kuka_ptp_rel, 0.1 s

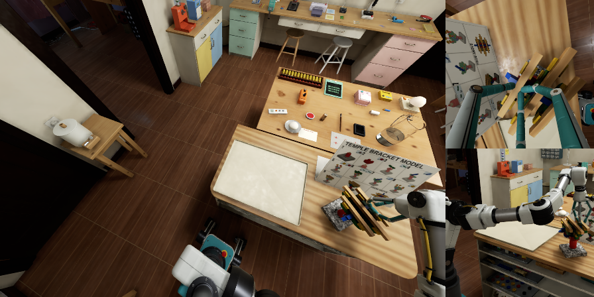R joints 124 67 -95 88 93 -98 -123, 647 -528 195, 15 -3 -99, -79 60 -14, 10, tips 0 -17 199, 4 7 197, -6 7 197. Torso joints 192. Base. Camera 221 23 931, 41 25 -88, 50 -87 -1

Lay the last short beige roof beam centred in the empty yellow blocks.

GRIP(0.0)
